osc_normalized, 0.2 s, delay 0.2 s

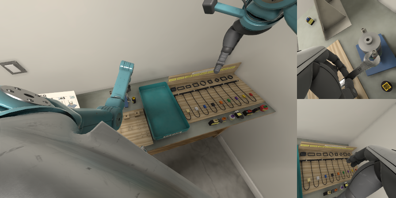R 458 22 577, 0 0 -100, 100 0 0, 96, tips 15 -12 123, 21 106 124, 4 106 125. L 413 439 186, 32 -16 -93, 78 -51 35, 2, tips 19 -34 106, 19 -57 108, 7 -45 63. Base. Camera 76 41 782, 51 33 -79, 55 -84 0

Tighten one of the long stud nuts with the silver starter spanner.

[0.000, 0.000, 0.000, 0.000, 0.000, 0.000, -1.00, 0.000, 0.000, 0.000, 0.000, 0.000, 0.000, 0.000, 0.000, 0.000, 0.006, -0.006, -0.102, -0.029, 0.016, 0.125, 1.00, 0.000, 0.000, 0.000, 0.000, 0.000, 0.000, 0.000, 0.000, 0.000, 0.000, 0.000, 0.000]
